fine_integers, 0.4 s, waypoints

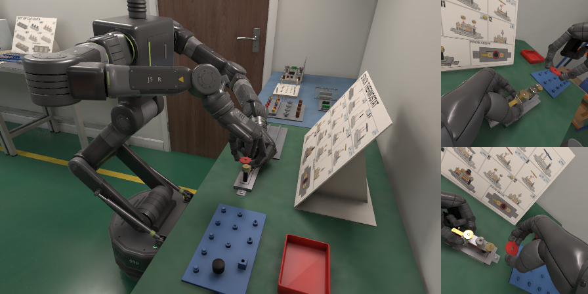R 512 -361 110, 1 1 -100, 100 -2 1, 25, tips 15 27 124, 24 67 126, 6 67 125, -10 42 59, -21 41 54. L 513 -265 34, -32 -82 -47, -93 36 0, 6, tips 15 -32 124, 15 -61 125, 7 -44 66, -10 -42 58, -22 -41 53. Base. Camera 628 -962 491, -25 83 -50, 95 30 1
51172,-36066,10993,-22421,-21955,-247,2510,1509,2676,12448,2379,6652,12564,586,6720,12548,-956,4186,5944,-2105,4058,5398,51293,-26522,3385,12120,-17702,7318,558,1539,-3203,12421,1548,-6106,12492,675,-4417,6566,-992,-4167,5841,-2164,-4090,5324,0,0,0

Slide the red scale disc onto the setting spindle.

50805,-29879,10571,-22402,-21937,-378,1004,1535,3183,12336,2339,6400,12514,585,6386,12452,-965,4219,5911,-2106,4019,5422,51312,-26500,3400,12116,-17701,7304,0,1604,-3783,12345,1560,-5659,12388,670,-4414,6572,-997,-4157,5831,-2140,-4091,5334,-14,14,-1
